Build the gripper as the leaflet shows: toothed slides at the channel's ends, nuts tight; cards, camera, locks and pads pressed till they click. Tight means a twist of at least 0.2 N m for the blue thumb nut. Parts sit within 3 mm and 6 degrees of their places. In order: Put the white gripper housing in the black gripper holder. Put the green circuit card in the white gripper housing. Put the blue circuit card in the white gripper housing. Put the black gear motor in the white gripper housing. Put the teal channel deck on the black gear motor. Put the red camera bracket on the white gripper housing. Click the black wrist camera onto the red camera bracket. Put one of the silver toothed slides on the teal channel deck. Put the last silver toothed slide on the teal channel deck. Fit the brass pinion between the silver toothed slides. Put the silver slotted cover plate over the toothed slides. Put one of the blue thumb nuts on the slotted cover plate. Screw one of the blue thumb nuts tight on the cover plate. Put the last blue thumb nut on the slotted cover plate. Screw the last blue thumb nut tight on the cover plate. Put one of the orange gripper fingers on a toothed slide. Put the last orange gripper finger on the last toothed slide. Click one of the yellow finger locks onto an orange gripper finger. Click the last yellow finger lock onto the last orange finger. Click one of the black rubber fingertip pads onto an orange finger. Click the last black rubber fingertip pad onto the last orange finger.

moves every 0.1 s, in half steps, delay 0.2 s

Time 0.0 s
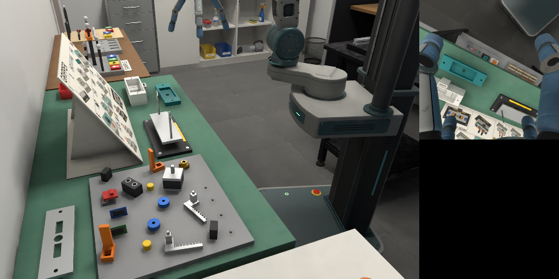C530 R490553534500600500506500400160t500407658i593500658m500593658r407500658e560502543

hold
R500494500
R500480500e500482500
R500464500e500464500
R500452500e500454500
R500450500e499456498
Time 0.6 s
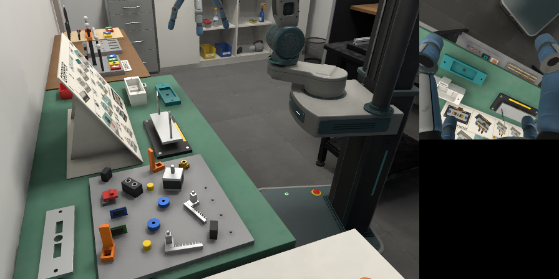C530 R490549533500600500506500400160t500407658i593500658m500593658r407500658e560499543

R500456500e500458500
R500470500e503460501
hold
hold
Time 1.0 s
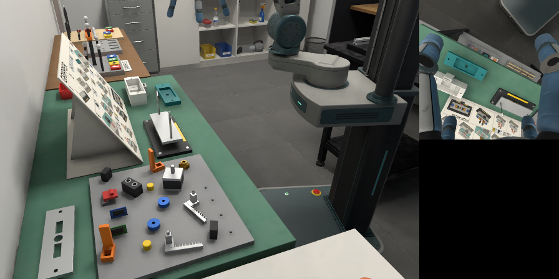C530 R490540533500600500506500400160t500407658i593500658m500593658r407500658e560490543

hold
hold
hold
hold
B500500503
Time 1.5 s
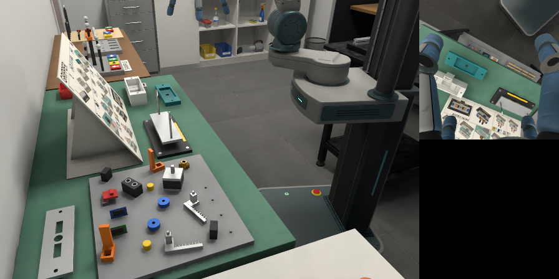C530 R490540534500600500506500400160t500407658i593500658m500593658r407500658e560489543

B500500510
B500500520
R501500497 B500500530
B500500538
R499500498 B500500546
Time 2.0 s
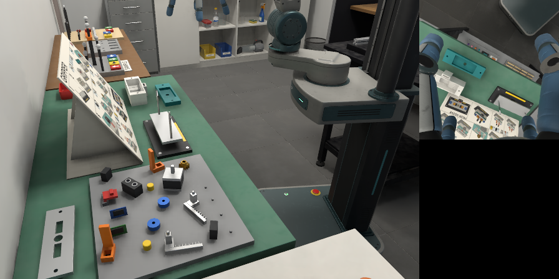C530 R490540529500600500509500400160t500407658i593500658m500593658r407500658e560489540

B500500553
R499500498 B500500560
B500500566
B500500571
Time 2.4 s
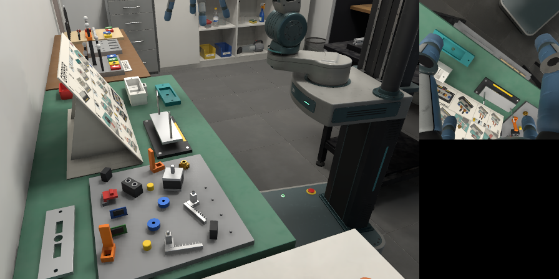C530 R491540510500600500524500403160t500407658i593500658m500593658r407500658e558489530

B500500575
B500500578
B500500581
B500500582
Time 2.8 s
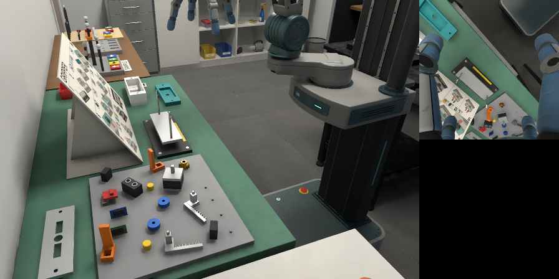C530 R497540482500600500544500410160t500407658i593500658m500593658r407500658e557489517

R502500499 B500500582
B500500580
B500500578
B500500575
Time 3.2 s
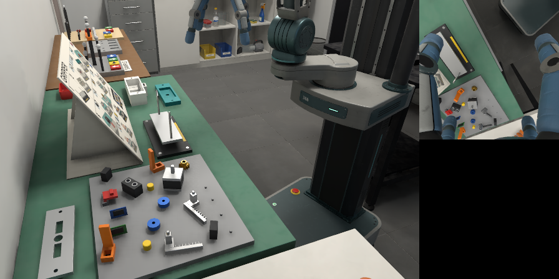C530 R510540454500600500565500424160t500407658i593500658m500593658r407500658e561489502

B500500571
B500500566
B500500559
R498498501 B500500552
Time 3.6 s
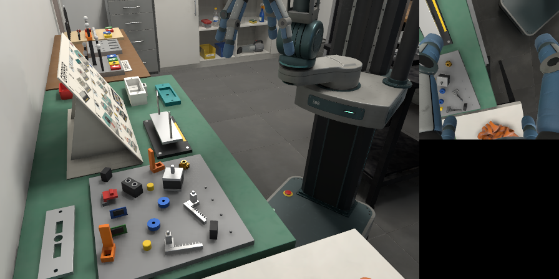C530 R528540432500600500580500440160t500407658i593500658m500593658r407500658e567489490

B500500544
R498500501 B500500536
B500500528
B500500519
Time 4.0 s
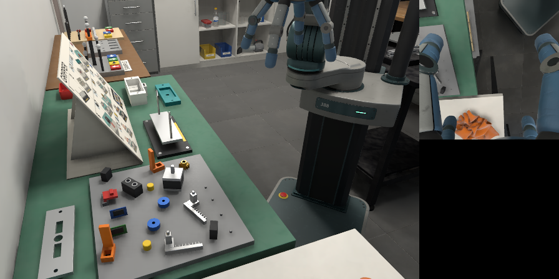C530 R543540419500600500588500453160t500407658i593500658m500593658r407500658e572489484

R498500501 B500500509
B502500499
B508500488
R500500500 B517500475
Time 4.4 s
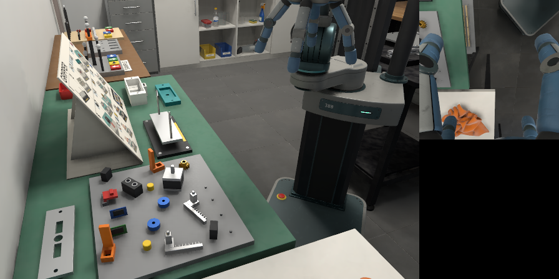C530 R548540416500600500590500457160t500407658i593500658m500593658r407500658e573489482

R497502499 B525499463
R496502499 B532499453
R496500501 B538498445
B544497438
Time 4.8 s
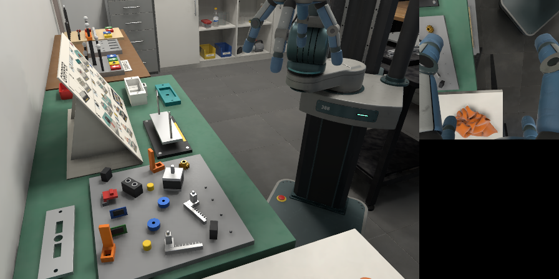C530 R535540415500600500587500450160t500407658i593500658m500593658r407500658e564489478

B549497431
B553497428
R498500501 B555496424
B555496422
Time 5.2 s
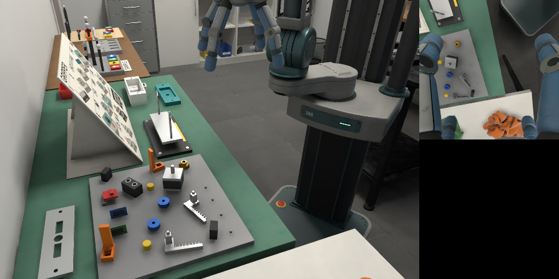C530 R506540416500600500575500434160t500407658i593500658m500593658r407500658e546489472

B555496424
B553496427
B550496431
B546497437
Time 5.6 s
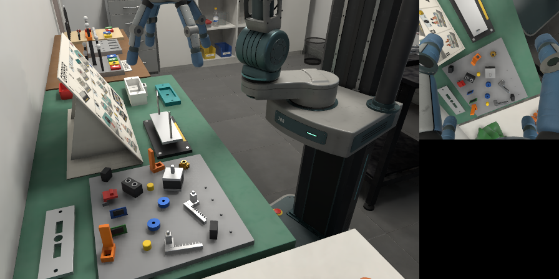C530 R471540425500600500558500418160t500407658i593500658m500593658r407500658e523489470

B541498446
B535498453
R502500499 B527499462
R502500499 B519499473
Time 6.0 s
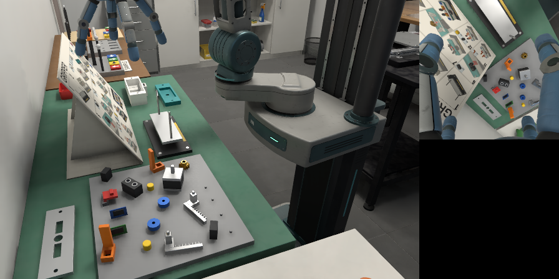C530 R445540437500600500542500409160t500407658i593500658m500593658r407500658e506489472

B511499486
R503498497
hold
hold
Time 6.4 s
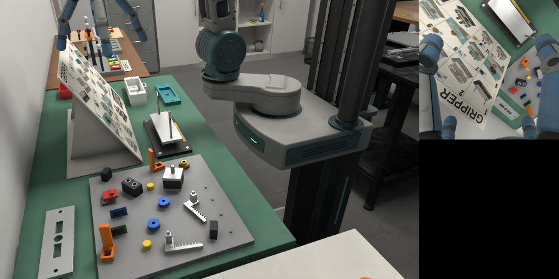C530 R436540443500600500535500406160t500407658i593500658m500593658r407500658e500489472

hold
R498516524500512500500t500503500i497500500m500497500r503500500 B500500500
R496532550500522500500t500512500i488500500m500488500r512500500
R494550579500526500500t500512500
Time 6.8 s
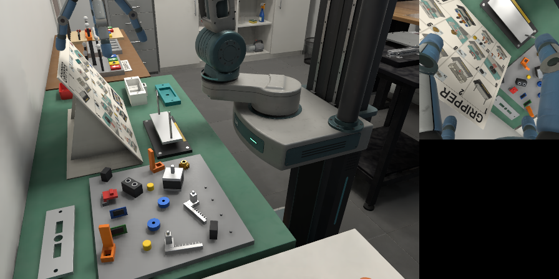C530 R436540443500600500535500406160t500407658i593500658m500593658r407500658e501489472

R489560597500526500500t500511499i489500499m500489499r511500499
R490566605500528500500t500511499i490500499m500490499r510500499
R491566607500530500500t500512500i489500500m500489500r511500500
R492566604500530500500t500513500i488500500m500488500r512500500
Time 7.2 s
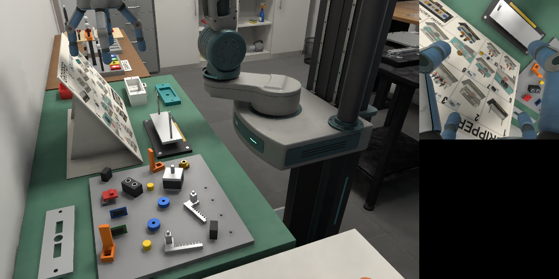C530 R435551460500600500516500401139t500422657i580500658m500580658r420500658e504489480

R490566605501530502500t500506500i489500500m500489500r511500500
R490568605501530502500t500505500i495500500m500495500r505500500
R490568605503530501500t500501500i499500500m500499500r501500500
R490568605502530499500t500507500i493500500m500493500r507500500
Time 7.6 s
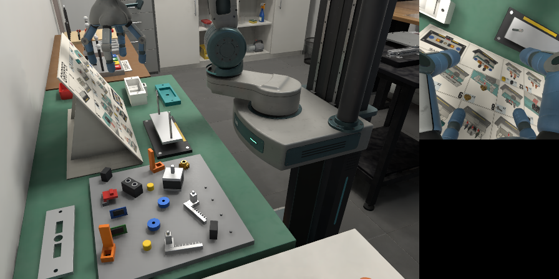C530 R433566482500600499495499400113t500434657i566500657m500566657r434500657e504489486

R490566605500530500500t500501500i499500500m500499500r501500500
R490566605501528502500t500505500i492500500m500492500r508500500
R490566605503526501500t500498500i501500500m500501500r499500500
R489568603503522501500
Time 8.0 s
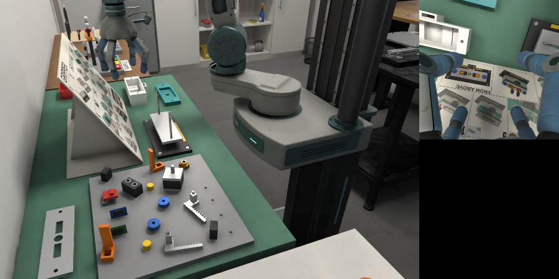C530 R431580504501600499473499404105t500439657i563500658m500563657r437500658e497491494

R489566601501520502500t500497500
R490558592501514502500
R492550579
R494536555503502501500
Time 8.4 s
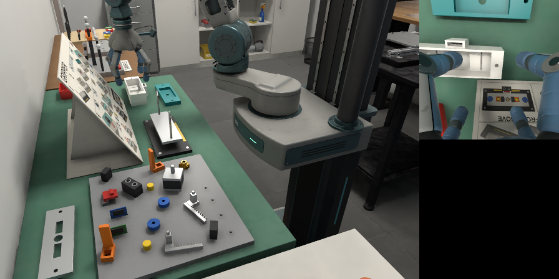C530 R429594526501600499458499409107t500437657i563500658m500563658r437500658e488496505

R494524538
R498512518
R498504507
hold
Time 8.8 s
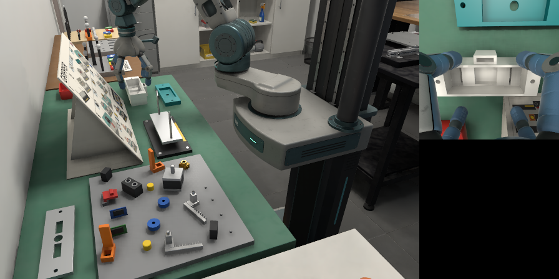C530 R428601536500600500456500410107t500437657i563500658m500563657r437500658e484499509

hold
hold
R499512498
R499524498
R499530498
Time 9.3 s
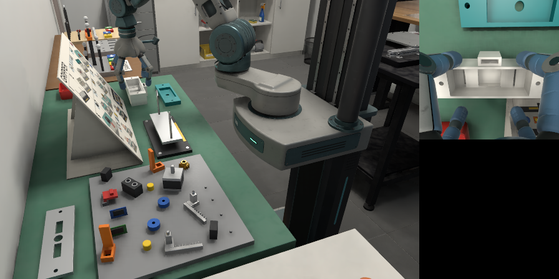C530 R428601537500600500457500410107t500437657i563500658m500563657r437500658e484500510

R500526500t500506500i494500500m500494500r506500500
R502516499t500512500i488500500m500488500r512500500
R500508500t500512500i488500500m500488500r512500500
R500502500t500512500i488500500m500488500r512500500
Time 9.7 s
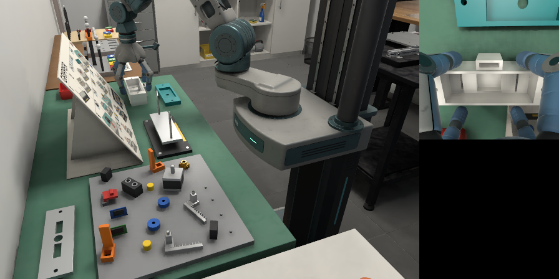C530 R428607537500600500457500410101t500440657i561500658m500561658r439500658e482502511

R500502500t500501500i498500500m500498500r502500500
Rt500506499i490500498m500490498r510500498
Rt500512497i481500496m500481496r519500496
Rt500515496i477500494m500477494r523500494
Rt500514497i478500495m500478495r522500495
